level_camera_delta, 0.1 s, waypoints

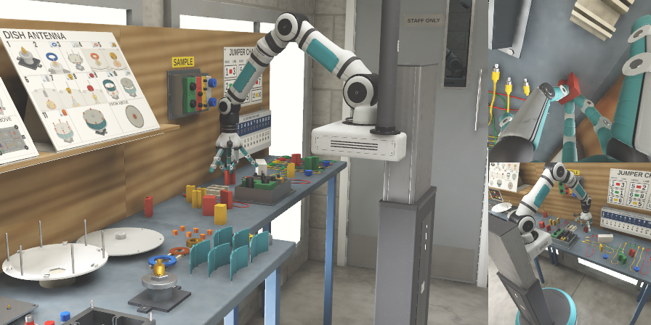R -57 480 2324, 0 100 0, -63 -1 78, 12, tips 0 -13 147, 113 -37 129, 8 11 148, -9 12 147, -109 -36 133. Base. Camera 540, 0 19 98, 100 0 0

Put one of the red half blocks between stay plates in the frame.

R500500500500500500488t500500499i500501500m500499498r501499499l496499496 B499500500
